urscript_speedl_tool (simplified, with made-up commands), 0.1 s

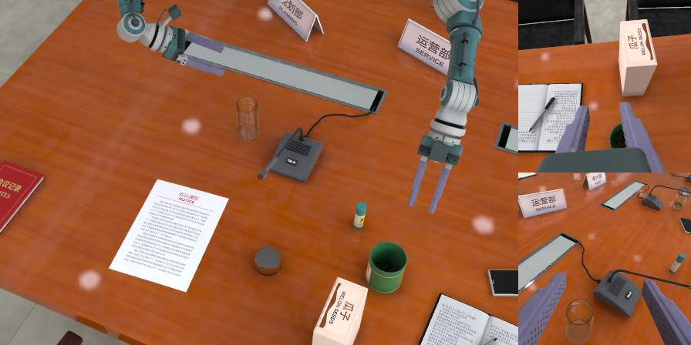R -118 1190 1294, 88 48 2, 5 -6 -100, 80. L 319 1167 831, -27 75 -60, -91 0 41, 32. Camera 1510, -1 79 62, 100 1 0

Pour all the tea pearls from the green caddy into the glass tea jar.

right: speedl(in_tool([-0.048, -0.092, 0.010, -0.18, 0.16, 0.21]), a=5)
right: rq_move(0)
left: speedl(in_tool([0.000, 0.000, 0.000, 0.00, 0.00, 0.00]), a=5)
left: rq_move(155)
